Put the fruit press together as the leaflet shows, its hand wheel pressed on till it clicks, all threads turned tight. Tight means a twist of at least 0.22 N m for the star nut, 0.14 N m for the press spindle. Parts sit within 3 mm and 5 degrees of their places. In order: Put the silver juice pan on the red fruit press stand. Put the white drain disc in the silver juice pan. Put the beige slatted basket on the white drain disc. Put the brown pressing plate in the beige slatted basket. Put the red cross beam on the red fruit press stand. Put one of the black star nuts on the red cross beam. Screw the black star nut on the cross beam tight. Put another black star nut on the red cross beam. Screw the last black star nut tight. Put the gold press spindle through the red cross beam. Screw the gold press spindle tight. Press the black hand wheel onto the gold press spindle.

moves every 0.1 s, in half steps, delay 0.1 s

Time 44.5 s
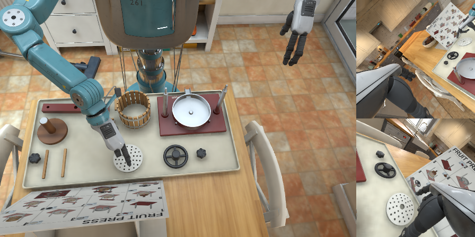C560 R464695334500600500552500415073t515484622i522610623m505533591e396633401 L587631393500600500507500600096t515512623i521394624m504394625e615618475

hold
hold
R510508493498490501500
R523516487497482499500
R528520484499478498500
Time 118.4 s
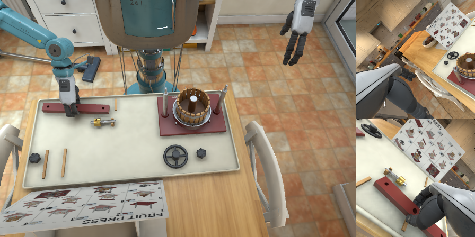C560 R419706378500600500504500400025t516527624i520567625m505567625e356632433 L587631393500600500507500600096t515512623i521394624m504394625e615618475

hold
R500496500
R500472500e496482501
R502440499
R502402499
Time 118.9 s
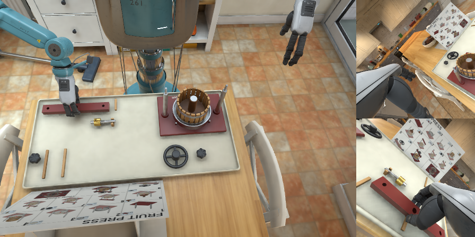C560 R418704378500600500504500400025t515527624i523566625m506568625e355630433 L587631393500600500507500600096t515512623i521394624m504394625e615618475

R506376501
R529370500
R556380500
R588402498500498500500e551466422
R610424498e575462400
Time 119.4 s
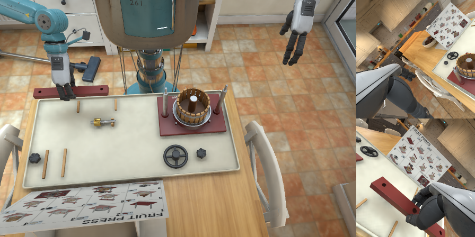C560 R424675378500600500504500400025t515527624i523566625m506568625e355621432 L587631393500600500507500600096t515512623i521394624m504394625e615618475

R623440499500498500500
R628452500500496500500
R630454499t508546476
R630456499500498500500e626468426
R631456500500498500500e629466441
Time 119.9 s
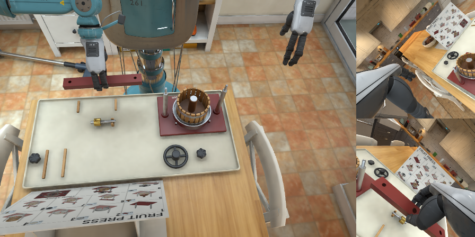C560 R455660378500600500506500400025t515527624i523566625m506568625e380614407 L587631393500600500507500600096t515512623i521394624m504394625e615618475

R631456500500496500500e628468456
R628456500e628470471
R628456500499498498500e627470484
R628456500499498498500e626472494
R628456500499496498500e621474507
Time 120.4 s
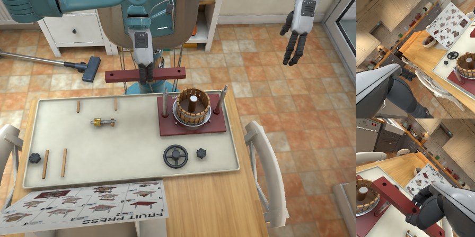C560 R489649378500600501508501400025t516527624i524566625m506568625e414605396 L587631393500600500507500600096t515512623i521394624m504394625e615618475

R625466499e620468520
R621482500499496498500e612466530
R603518498e596494527
R578550497
R542570498
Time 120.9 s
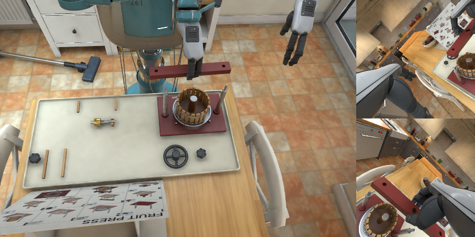C560 R521644378499600501510501401025t516527624i524566625m506568625e444599401 L587631393500600500507500600096t515512623i521394624m504394625e615618475

R515566497
R501542497
hold
hold
hold
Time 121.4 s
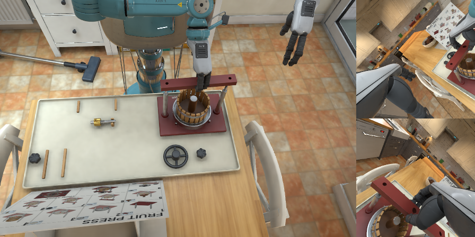C560 R526657378500600501510501401025t516527624i524566625m506568625e450607402 L587631393500600500507500600096t515512623i521394624m504394625e615618475

hold
hold
Rt508546476m499482492
hold
hold
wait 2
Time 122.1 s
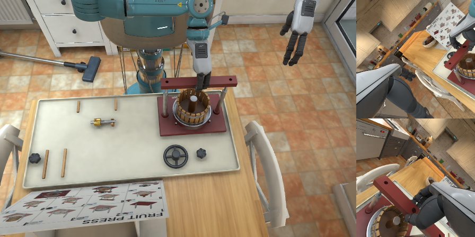C560 R526657378500600500510500401025t519526624i523566625m504566625e450607402 L587631393500600500507500600096t515512623i521394624m504394625e615618475

Rm501485494
hold
hold
hold
hold
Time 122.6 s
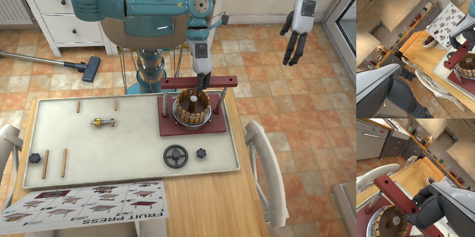C560 R526657378500600500510500401025t519526624i524566625m505566625e450607402 L587631393500600500507500600096t515512623i521394624m504394625e615618475

hold
R497502499499494506500
R496506501501488509500t503546476i496469486m500484493
R497512502502490506500
R498518501
R498520501
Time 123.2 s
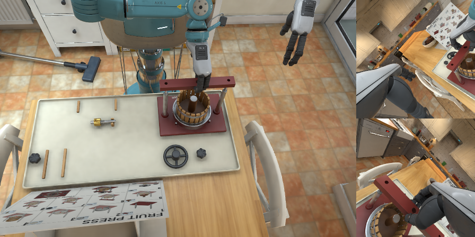C560 R525659378496600501516501401025t518526624i523566625m505566625e449607402 L587631393500600500507500600096t515512623i521394624m504394625e615618475

R500518500
R500510500
hold
hold
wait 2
R500512500e501522497
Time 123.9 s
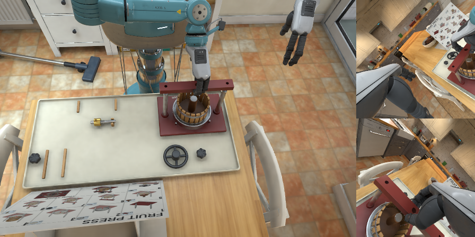C560 R525662378496600501516501401025t518526624i522566625m505566625e449609401 L587631393500600500507500600096t515512623i521394624m504394625e615618475

R500524500e499538496
R498526501e502536496
R500516500e502518499
R500508500e500504500
Rt502546476
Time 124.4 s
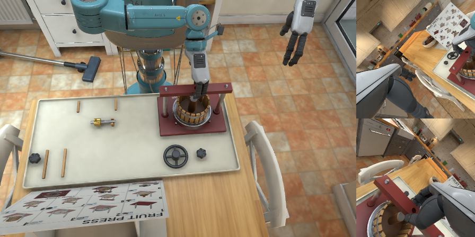C560 R525667378496600501516502401025t518526624i522566625m505566625e449616401 L587631393500600500507500600096t515512623i521394624m504394625e615618475

hold
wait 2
R498500501t501525492i498484495m500492497
Rt501500500i500499500m500499500
Rt500499500i500501500m500501500
Rt500499500i501501500m500501500
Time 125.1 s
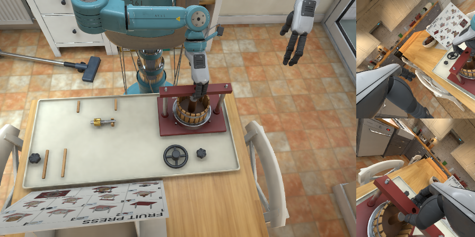C560 R525668378496600501516501401027t518525624i522567625m505567625e449616401 L587631393500600500507500600096t515512623i521394624m504394625e615618475

Rt500499500i500502500m500502500
R501498502t500498500i500502500m500502500
R500476500t498492500i499508500m500509500
R500448500t498490500i499511500m500511500
R493418497t498493500i499508500m500508500
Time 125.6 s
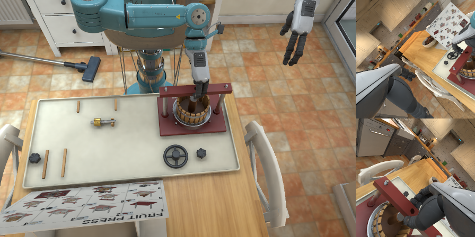C560 R525664378496600501516501401040t517519625i522574626m505574626e449615401 L587631393500600500507500600096t515512623i521394624m504394625e615618475

R480406492t498497500i499502500m500502500
R441436477500502500500t499500500e442462486
R403480464
R384514458500502500500m499500500
R381530457500502500500
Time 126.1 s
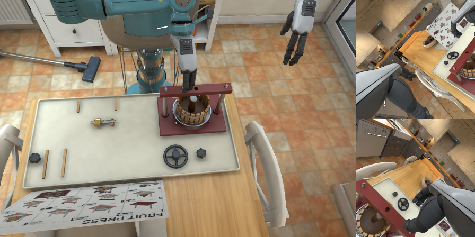C560 R511650372497600500515501401049t516515625i521578626m505578626e438606398 L587631393500600500507500600096t515512623i521394624m504394625e615618475

R384536458500504500500
R387536459e391520500
R385536460500502500500e392520508
R384536458500504500500e393518517
R384536458
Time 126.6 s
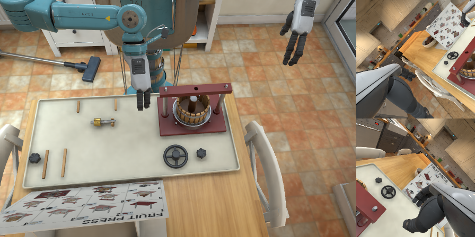C560 R481659361497600500513500401049t516515625i521578626m504578626e408613396 L587631393500600500507500600096t515512623i521394624m504394625e615618475

R387534459502502499500
R387536459502502499500
R386536457500504500500
R384536458e423516543
R384536458499502498500e431512545
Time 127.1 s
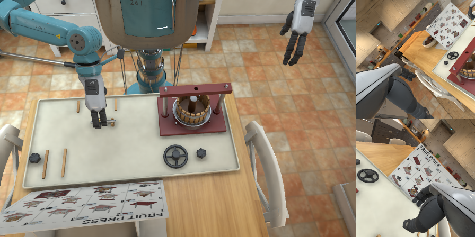C560 R451669350498600500510501401049t516515625i521578626m504578626e384619404 L587631393500600500507500600096t515512623i521394624m504394625e615618475

R384536458499504498500e440512543
R384536458
R387536459
R387536459500502500500
R387536459499504498500
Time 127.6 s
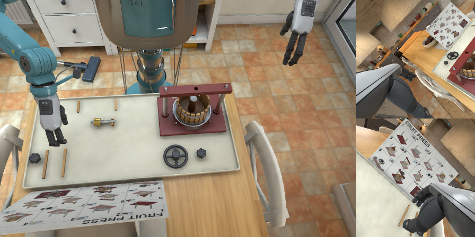C560 R421678339499600500509500400049t516515625i521578626m504578626e369623415 L587631393500600500507500600096t515512623i521394624m504394625e615618475

R388536460499504498500
R394538461e489508512
R406542465498502501500e498508504
R430548475
R457548486500502500500
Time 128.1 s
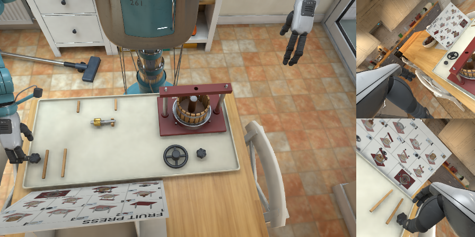C560 R394688329500600500506500400049t516515625i521578626m504578626e365626419 L587631393500600500507500600096t515512623i521394624m504394625e615618475

R480530492
R495510496
hold
hold
hold
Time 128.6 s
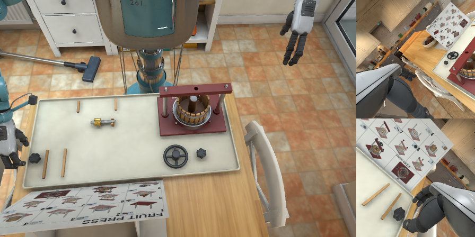C560 R390694328500600500506500400049t516515625i521578626m504578626e366628419 L587631393500600500507500600096t515512623i521394624m504394625e615618475

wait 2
R513514501499502498500t499501500i500499500m500499500
R524528503499504498500t500507499i500495499m500497499
R521538503t500502500i500497500m500497500
R510540500t500505499i500496499
R500544500t500513498i500492499m500495499
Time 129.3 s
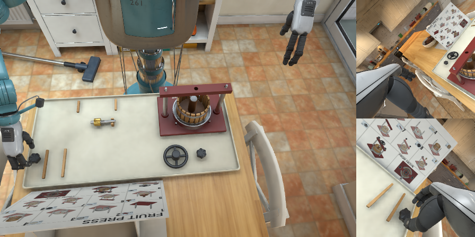C560 R393698328500600500504500400042t516519624i521575625m504576625e367631418 L587631393500600500507500600096t515512623i521394624m504394625e615618475

R499540498t499500500i500501500m500499500
R500526500t500497501i500503501
Rt500493501
hold
hold
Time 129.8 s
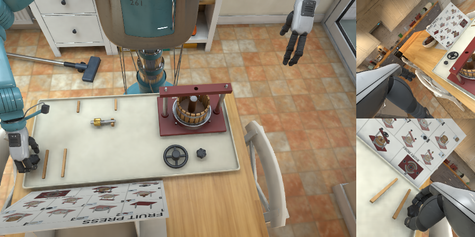C560 R394706328500600500504500400040t515520624i521575626m504574625e369634417 L587631393500600500507500600096t515512623i521394624m504394625e615618475

Rt500506500i500494500m500495500
Rt500506500
Rt500506500i500494500m500495500
Rt500505500i500494500m500495500
Rt500504500i500494500m500495500
